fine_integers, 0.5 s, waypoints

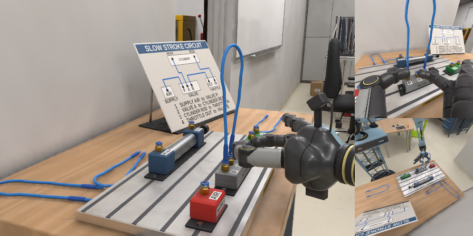R 562 430 112, 75 -66 -8, -66 -75 -1, 16, tips 0 -21 158, 30 119 162, 0 18 161, -30 122 160. Base. Camera 604 1073 319, 13 -96 -24, -99 -14 0
56159,42961,11210,18799,-7178,17408,1557,0,-2055,15808,3034,11853,16244,0,1832,16060,-3034,12164,15961,0,0,0

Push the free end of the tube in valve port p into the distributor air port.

53598,37330,12715,22809,-3917,18311,2741,0,-2655,15808,3034,12477,15682,0,2432,16060,-3034,12386,15797,-4,0,0
